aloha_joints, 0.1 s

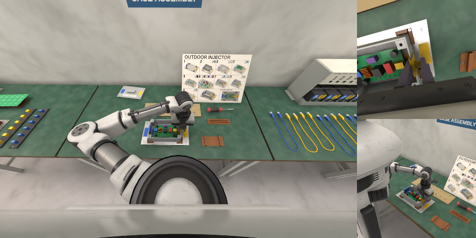R joints -65 79 96 134 -78 -94 -68, 580 -20 50, 0 1 -100, -2 -100 -1, 19. Torso joints 649. Base. Head 0 55. Camera 242 0 630, 57 0 -82, 0 -100 0
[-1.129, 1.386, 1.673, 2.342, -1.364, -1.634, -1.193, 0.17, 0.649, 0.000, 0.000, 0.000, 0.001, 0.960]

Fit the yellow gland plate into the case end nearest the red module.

[-1.131, 1.377, 1.691, 2.337, -1.346, -1.625, -1.189, 0.00, 0.649, 0.000, 0.000, 0.000, -0.001, 0.959]
